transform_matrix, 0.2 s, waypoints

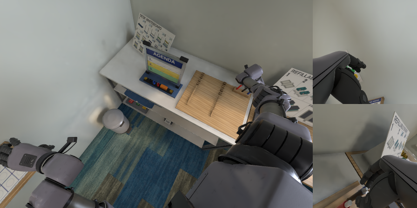R 47 -888 109, -4 -4 -100, -71 -70 6, 26, tips 15 26 124, 22 67 126, 5 68 125, -11 40 66, -27 38 59. L 560 273 397, 65 28 -71, -56 -45 -69, 96, tips 15 12 123, 26 -105 124, 5 -106 125, -16 -106 122, -40 -102 103. Base. Camera 202 -41 869, 29 -28 -92, -70 -71 0
right matrix: 0.705 -0.708 -0.043 0.047 -0.709 -0.704 -0.041 -0.888 -0.001 0.059 -0.998 0.109; gripper: 0.026; thumb: 0.015 0.026 0.124; index: 0.022 0.067 0.126; middle: 0.005 0.068 0.125; ring: -0.011 0.040 0.066; little: -0.027 0.038 0.059
left matrix: 0.515 -0.564 0.645 0.560 -0.847 -0.448 0.285 0.273 0.128 -0.694 -0.709 0.397; gripper: 0.096; thumb: 0.015 0.012 0.123; index: 0.026 -0.105 0.124; middle: 0.005 -0.106 0.125; ring: -0.016 -0.106 0.122; little: -0.040 -0.102 0.103
base: 0.000 0.000 0.000

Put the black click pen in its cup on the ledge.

right matrix: 0.707 -0.706 -0.047 0.047 -0.708 -0.705 -0.045 -0.887 -0.001 0.065 -0.998 0.107; gripper: 0.027; index: 0.022 0.068 0.126; middle: 0.005 0.069 0.125; little: -0.027 0.038 0.058
left matrix: 0.515 -0.564 0.645 0.560 -0.848 -0.448 0.284 0.273 0.129 -0.693 -0.709 0.397
